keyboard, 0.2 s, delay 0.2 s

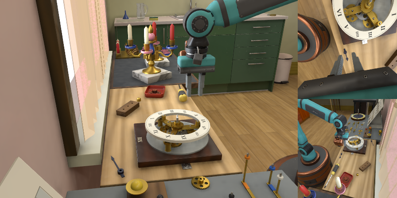R 144 306 767, 0 100 -1, -99 0 -11, 28. Camera 417, -1 39 92, 100 3 0

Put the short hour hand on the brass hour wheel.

> d2 f18 w3
